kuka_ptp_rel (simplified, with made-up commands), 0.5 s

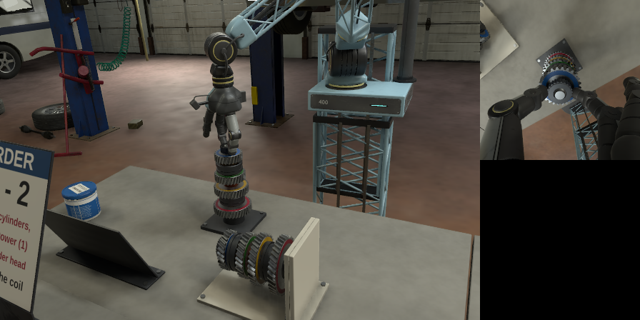R joints -22 42 -55 103 -139 -57 -100, 682 -200 1191, 0 -1 -100, -65 -76 0, 40, tips 0 -33 176, 30 113 166, 0 30 178, -30 114 166. Torso joints 694. Base. Camera 1664 372 1628, -81 -44 -40, -45 89 -7

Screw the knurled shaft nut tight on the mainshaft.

PTP_REL {A1 -5.05, A2 6.87, A3 -10.16, A4 -0.09, A5 9.21, A6 -6.06, A7 43.23}
GRIP(24.7)
SET_index({index_x 0.0, index_y -12.5, index_z 6.4})
SET_ring({ring_x 0.0, ring_y -11.2, ring_z 6.7})
SET_torso({t1 1.0})
